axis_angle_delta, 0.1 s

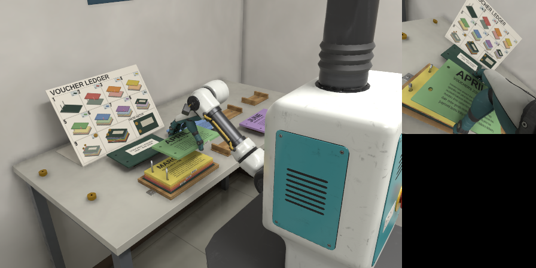R 570 -270 114, 2 3 -100, 100 0 2, 96, tips 15 -22 118, 21 115 119, 4 114 122, -13 114 119, -27 104 102. Base. Camera -133 445 651, 59 -67 -45, -76 -65 -2

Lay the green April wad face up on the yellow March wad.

position: 0.0 0.2 0.2; rotation: 0.86 0.51 0.11 0.1; thumb: -0.3 2.1 0.5; index: 0.0 -1.7 0.5; middle: 0.0 -1.0 0.2; ring: 0.0 -1.3 0.4; little: 0.0 0.1 -0.1
